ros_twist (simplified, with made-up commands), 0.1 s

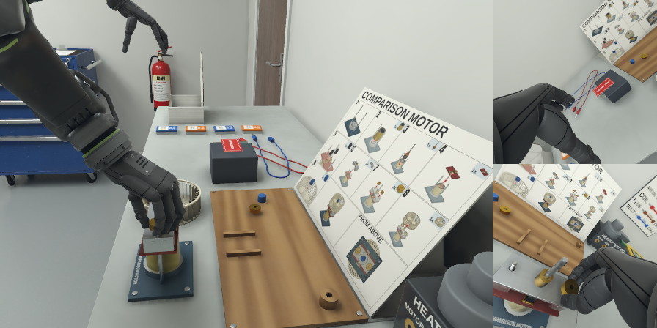R 440 -109 975, 2 2 -100, 97 -26 2, 20, tips 13 21 105, 17 54 106, 3 53 105, -10 47 102, -23 49 92. L 383 421 1169, 0 0 -100, -100 0 0, 81, tips 13 10 103, 18 -89 104, 3 -90 105, -11 -90 102, -24 -88 86. Base. Camera 487 -562 1266, 16 90 -40, 99 -16 4

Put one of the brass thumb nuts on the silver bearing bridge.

right_twist: {linear: {x: -0.009, y: -0.002, z: -0.003}, angular: {x: 0.00, y: 0.00, z: 0.00}}
right_gripper: {position: 0.005}
right_thumb: {thumb_x: 0.000, thumb_y: 0.000, thumb_z: 0.000}
right_index: {index_x: 0.000, index_y: 0.000, index_z: 0.000}
right_middle: {middle_x: 0.000, middle_y: 0.000, middle_z: 0.000}
right_ring: {ring_x: 0.000, ring_y: 0.000, ring_z: 0.000}
right_little: {little_x: 0.000, little_y: 0.000, little_z: 0.000}
left_twist: {linear: {x: 0.000, y: 0.000, z: 0.000}, angular: {x: 0.00, y: 0.00, z: 0.00}}
left_gripper: {position: 0.081}
left_thumb: {thumb_x: 0.000, thumb_y: 0.000, thumb_z: 0.000}
left_index: {index_x: 0.000, index_y: 0.000, index_z: 0.000}
left_middle: {middle_x: 0.000, middle_y: 0.000, middle_z: 0.000}
left_ring: {ring_x: 0.000, ring_y: 0.000, ring_z: 0.000}
left_little: {little_x: 0.000, little_y: 0.000, little_z: 0.000}
cmd_vel: {linear: {x: 0.000, y: 0.000}, angular: {z: 0.00}}
